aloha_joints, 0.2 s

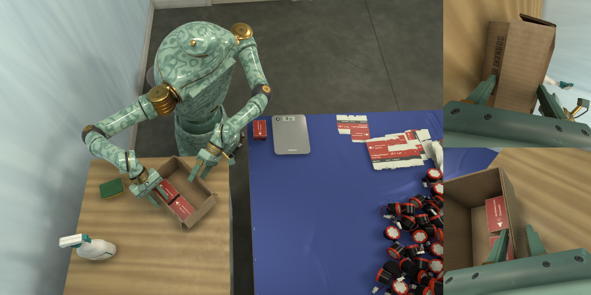R joints 117 110 -76 119 -116 92 -15, 432 -527 231, 59 -2 -81, -3 -100 0, 34. L joints 95 -24 -72 67 -128 50 79, 464 -370 223, 12 -89 -45, -1 -45 89, 79. Torso joints 177. Camera 888 -550 1345, -36 27 -89, 71 70 -7
[1.659, -0.411, -1.257, 1.174, -2.226, 0.870, 1.374, 0.72, 2.037, 1.914, -1.319, 2.083, -2.023, 1.605, -0.270, 0.31, 0.177]

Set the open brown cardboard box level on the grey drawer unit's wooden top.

[1.662, -0.409, -1.258, 1.175, -2.219, 0.873, 1.363, 0.90, 2.035, 1.911, -1.319, 2.078, -2.019, 1.608, -0.272, 0.45, 0.177]
